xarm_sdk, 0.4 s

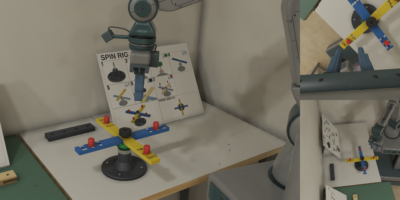R 281 387 279, 1 1 -100, 90 -43 0, 34. Camera -607 749 641, 85 -38 -37, -39 -92 5
arm.set_servo_cartesian([280.7, 386.7, 278.8, 179.9, -0.7, 64.5])
arm.set_gripper_position(259)

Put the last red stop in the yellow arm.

arm.set_servo_cartesian([281.1, 387.2, 281.9, 179.9, -0.2, 64.5])
